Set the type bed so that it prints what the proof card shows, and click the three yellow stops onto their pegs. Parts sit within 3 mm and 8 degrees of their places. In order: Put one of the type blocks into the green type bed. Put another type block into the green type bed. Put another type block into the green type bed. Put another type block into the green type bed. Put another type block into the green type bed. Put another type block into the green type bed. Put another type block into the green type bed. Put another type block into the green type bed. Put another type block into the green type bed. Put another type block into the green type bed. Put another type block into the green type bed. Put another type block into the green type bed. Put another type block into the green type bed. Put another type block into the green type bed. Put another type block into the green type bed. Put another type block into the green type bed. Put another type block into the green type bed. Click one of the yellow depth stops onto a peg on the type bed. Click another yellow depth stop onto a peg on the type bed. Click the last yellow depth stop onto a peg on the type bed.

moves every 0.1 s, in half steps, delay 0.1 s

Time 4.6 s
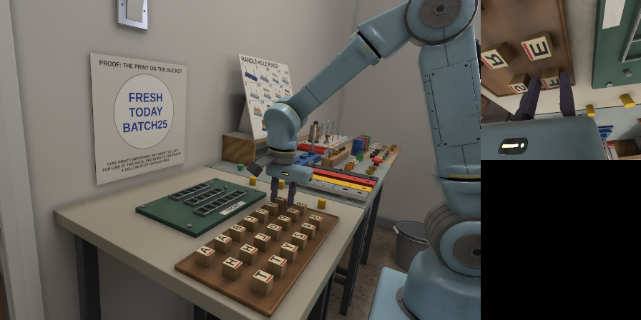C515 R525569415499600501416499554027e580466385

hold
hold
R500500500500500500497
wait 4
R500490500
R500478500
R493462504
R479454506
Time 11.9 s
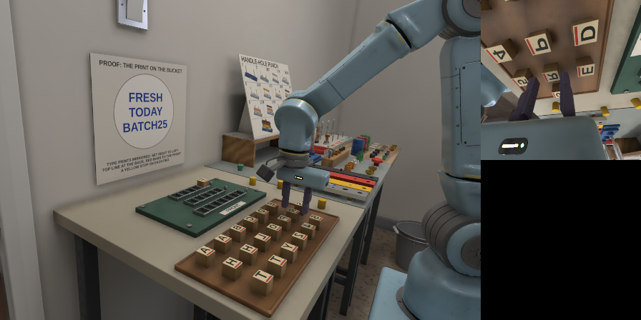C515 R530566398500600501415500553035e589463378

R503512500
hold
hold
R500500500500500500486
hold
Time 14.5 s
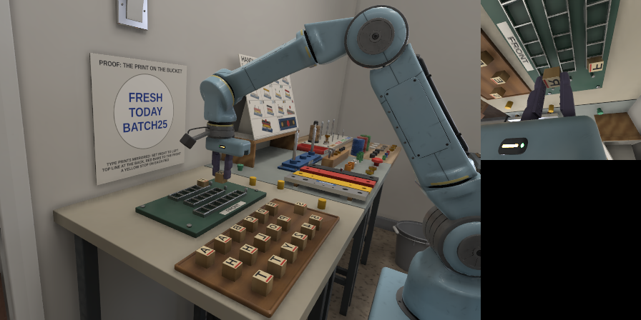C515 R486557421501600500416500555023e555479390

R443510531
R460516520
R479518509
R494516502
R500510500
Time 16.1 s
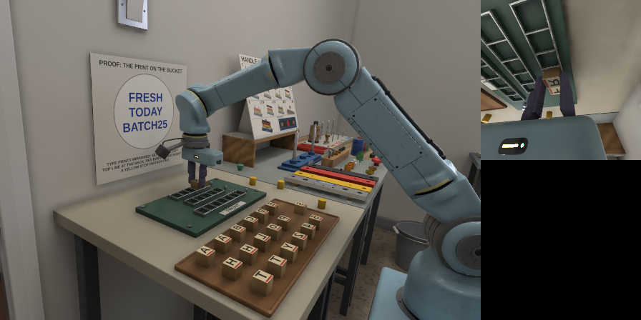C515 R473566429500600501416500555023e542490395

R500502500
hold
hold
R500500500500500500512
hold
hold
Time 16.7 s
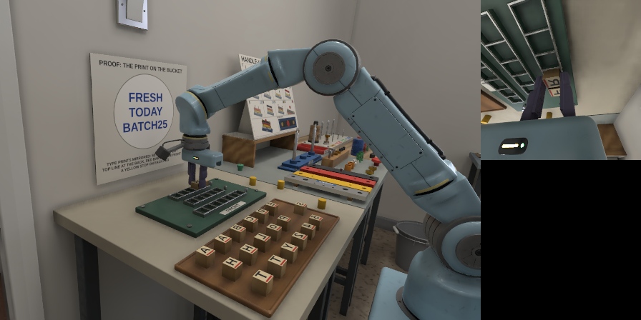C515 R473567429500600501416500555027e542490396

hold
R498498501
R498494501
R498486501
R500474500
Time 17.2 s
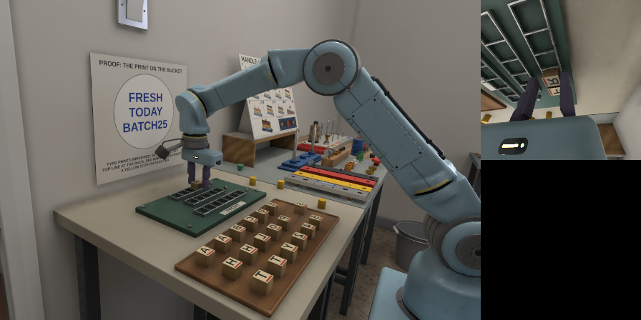C515 R472566429500600501416500555035e542490396

R514470491
R538472480
R560480469
R575488462
R582494459498498501500
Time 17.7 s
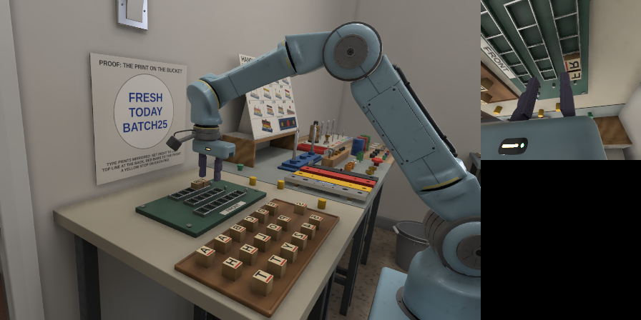C515 R482560424500600501416500555035e549483392

R587498455
R587500455
R583500456
R582500459
R576500461
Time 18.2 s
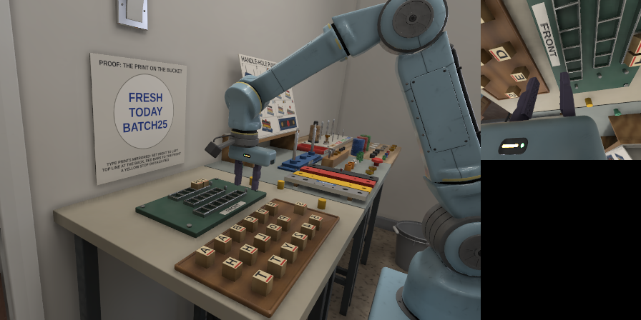C515 R502560413499600500416499554035e569471384

R566504467
R549510475
R530514486
R512514493
R503512497
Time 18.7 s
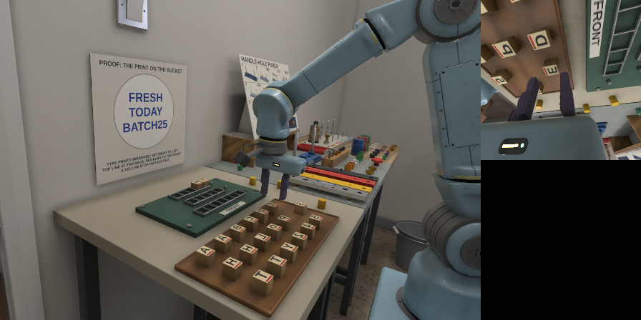C515 R518562405499600500416499554035e581466380

R500510500500498500500
hold
hold
hold
R500508500
R500516500
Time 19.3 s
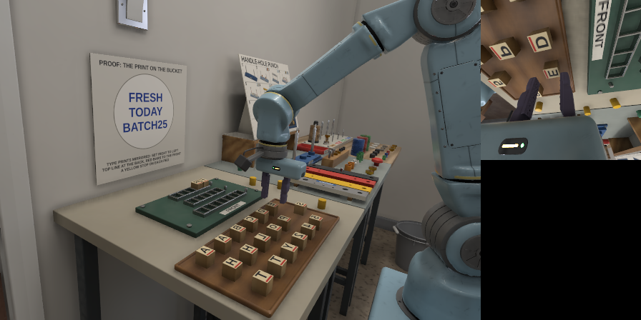C515 R518564405499600500415499553035e580466380

R501522502
R503522500500498500500
R503518497
R502512499
hold
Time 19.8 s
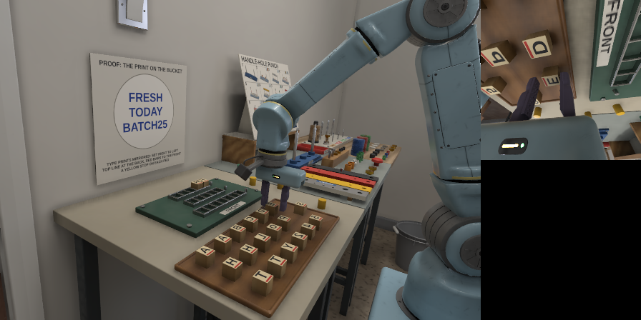C515 R519569405499600500415499552035e578467381

hold
R502500499500500500486
hold
R500500500
hold
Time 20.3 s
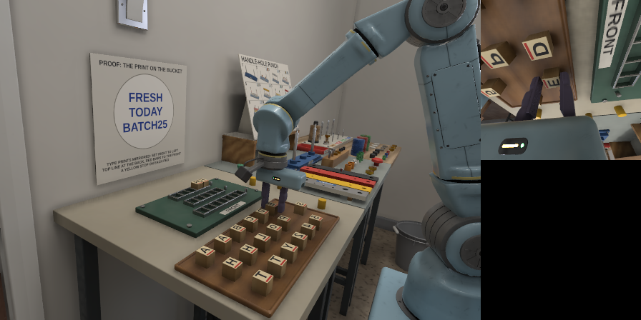C515 R519569405499600500415499552024e577467381

R500500500500500500496
hold
hold
R500492500
R498482501
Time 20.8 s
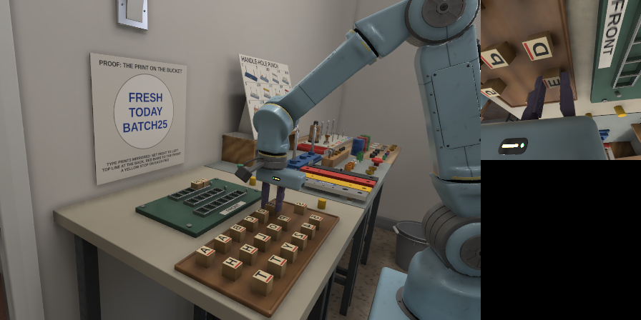C515 R519569405499600500415500552023e577467381

R496468501
R487458506
R465456513502502499500
R441464522
R422478528
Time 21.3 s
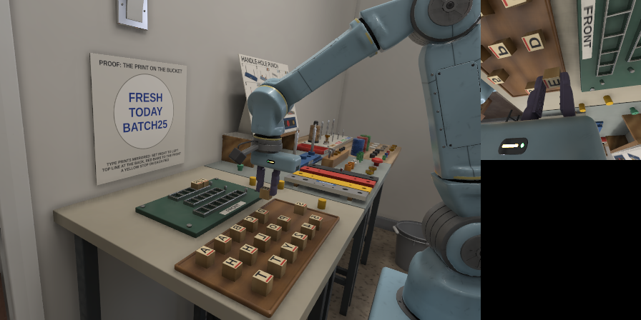C515 R514560407500600501415500553023e579466380

R414490531e433528526
R413500532498502501500
R411502534
R412502531
R410502532
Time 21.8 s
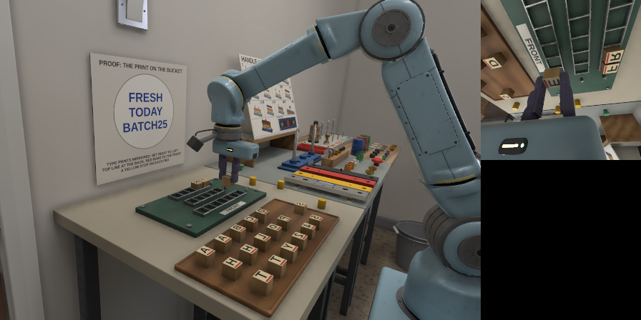C515 R493557415500600500416500554023e562474387

R416504533500502500500
R423506529
R441512522
R460516514
R481516508
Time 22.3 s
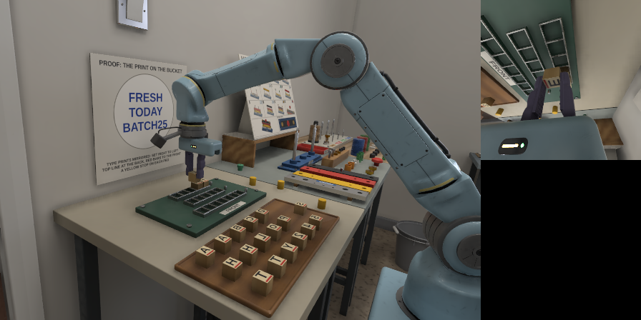C515 R471559423500600500416501555023e544487393

R494514502
R500510500
hold
R500502500
hold
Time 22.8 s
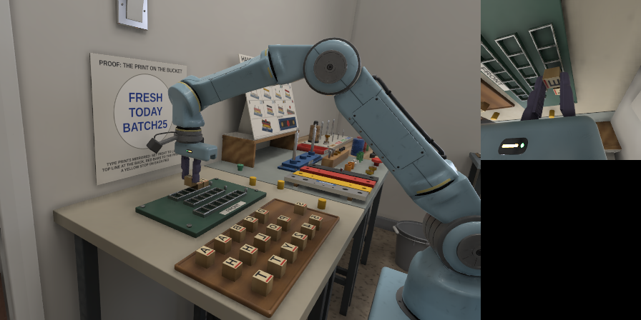C515 R469562424500600500416500555023e542490394

hold
R502508499
R502516499
R500520500498502501500
R500518500
R500516500
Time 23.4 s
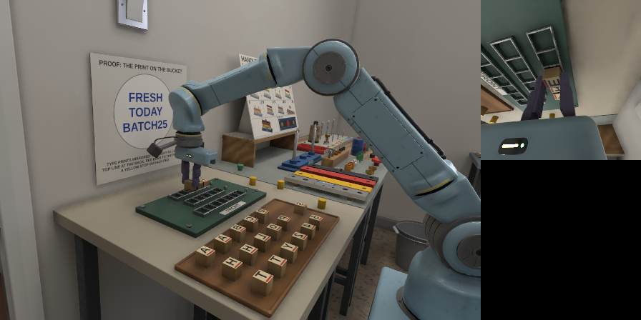C515 R469565424500600499417500556023e541491394

R500512500
R500506500
hold
hold
R500500500500500500512
hold
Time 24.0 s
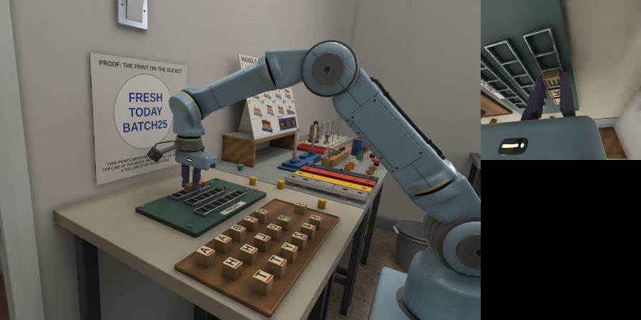C515 R469567424500600499417500555023e541491394

hold
hold
R500498500
R498494501
R498484501
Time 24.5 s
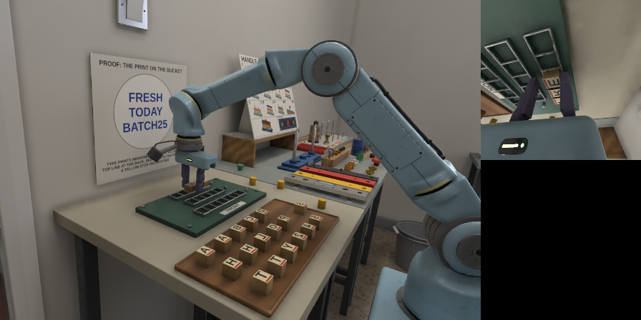C515 R469567424500600499417500555035e541491394

R500474500
R517468496501498502500
R546470490
R574478483
R590490481
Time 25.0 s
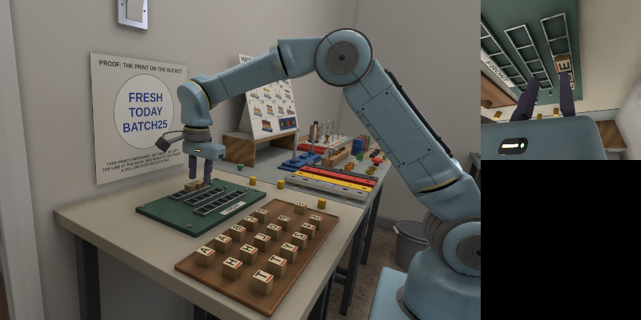C515 R476560422499600500416499555035e546486393

R599496479
R602498479500500497500
R600498477
R602500476
R602500476500498500500
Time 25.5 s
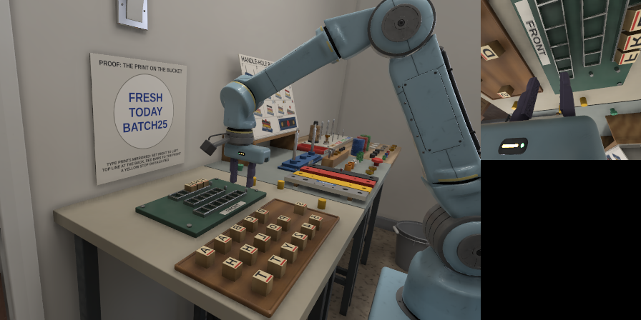C515 R503560416499600500416499555035e566472386

R600498477
R599498479
R593500481500500497500
R577504484
R561508486
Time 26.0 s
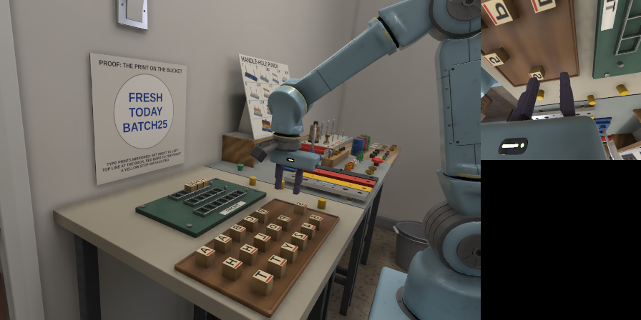C515 R529560410499600500416499554035e588464381

R539514491
R516516497
R502514499
R497508500
R500504500
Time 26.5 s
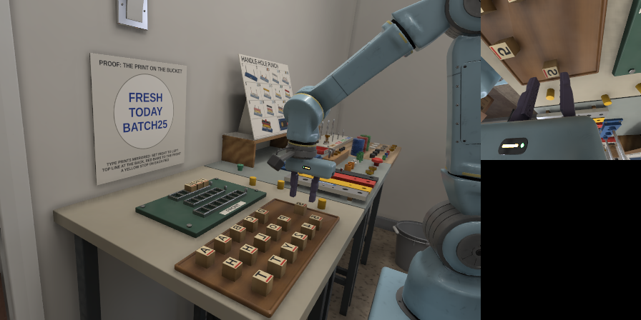C515 R536563409500600500416500554035e593463379

hold
hold
hold
R502506499500498500500
R503514497
R503522497
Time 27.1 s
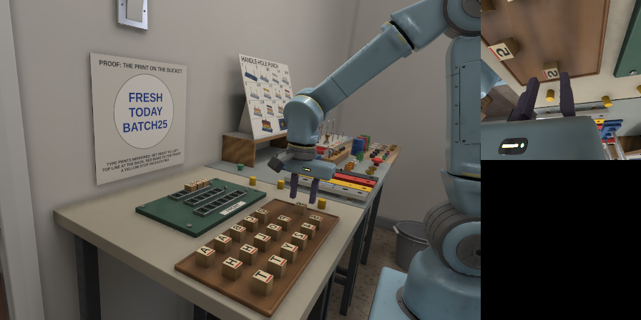C515 R536565409500600500415500553035e592463379

R502524499
R503518500
R503512500
hold
hold
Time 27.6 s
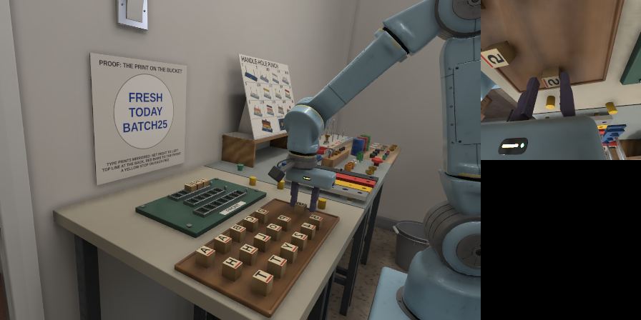C515 R536569409500600500415500553035e590463380

R500500500500500500486
hold
hold
hold
hold
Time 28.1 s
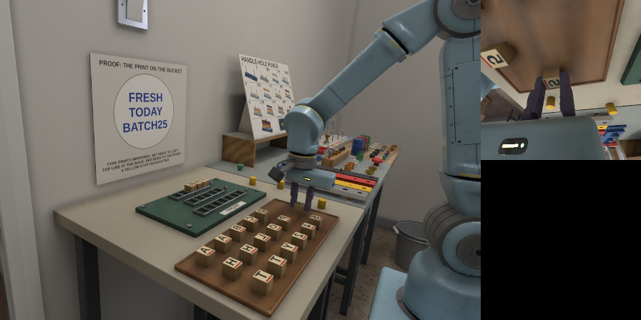C515 R536569409500600500415500553023e589463380

hold
R500490500500500500497
R499480498
R494464499
R483456501
R454456507
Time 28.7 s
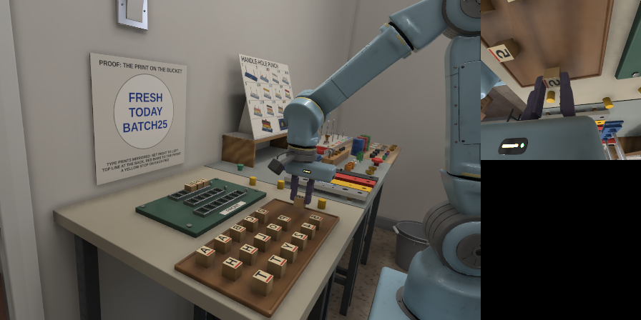C515 R535564409500600500415500553023e592463379

R426466511
R408484513
R399494513
R396500515500502500500
R398500514
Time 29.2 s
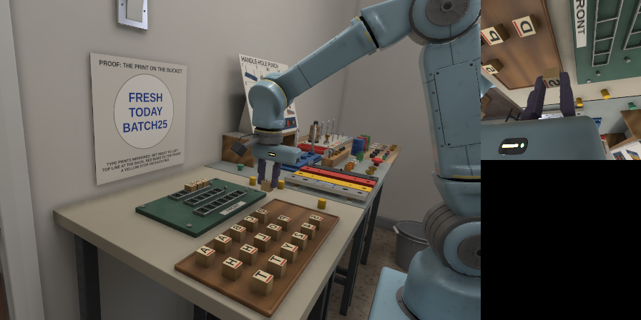C515 R513557412501600500415500553023e580466382

R398502514
R395502514
R395502514
R398502514
R403502514
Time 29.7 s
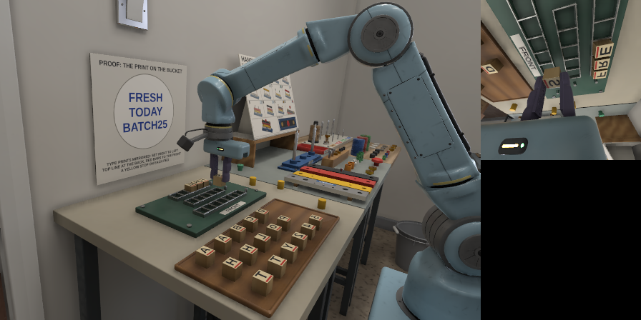C515 R485557415501600500416501554023e558477387

R413504514501502502500
R429510511
R449516508
R473518504
R491516502
